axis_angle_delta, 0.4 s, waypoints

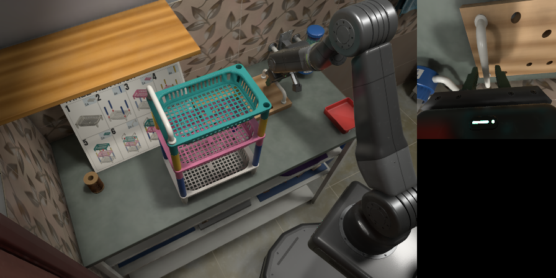R 608 -294 66, 37 -15 -92, 37 93 0, 37. Camera 189 515 1000, 38 -40 -83, -74 -67 -2

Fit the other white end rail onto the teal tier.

position: 0.1 -0.1 -0.8
